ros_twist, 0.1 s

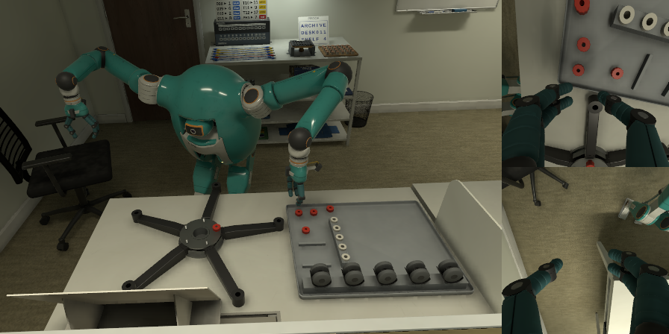R 284 -472 192, 1 0 -100, -35 94 0, 67, tips 0 -43 145, 12 41 147, -12 42 147. L 349 457 107, 0 0 -100, 88 48 0, 36, tips 0 27 146, 12 -27 147, -12 -26 147. Base. Camera 1268 613 872, -78 -27 -56, -31 95 -3

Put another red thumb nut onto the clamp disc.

right_twist: {linear: {x: 0.000, y: 0.000, z: 0.000}, angular: {x: 0.00, y: 0.00, z: 0.00}}
right_gripper: {position: 0.067}
right_thumb: {thumb_x: 0.000, thumb_y: 0.000, thumb_z: 0.000}
right_index: {index_x: 0.000, index_y: 0.000, index_z: 0.000}
right_middle: {middle_x: 0.000, middle_y: 0.000, middle_z: 0.000}
left_twist: {linear: {x: -0.037, y: 0.067, z: -0.018}, angular: {x: -0.01, y: -0.01, z: 0.71}}
left_gripper: {position: 0.036}
left_thumb: {thumb_x: 0.000, thumb_y: 0.000, thumb_z: 0.000}
left_index: {index_x: 0.000, index_y: 0.000, index_z: 0.000}
left_middle: {middle_x: 0.000, middle_y: 0.000, middle_z: 0.000}
cmd_vel: {linear: {x: 0.000, y: 0.000}, angular: {z: 0.00}}
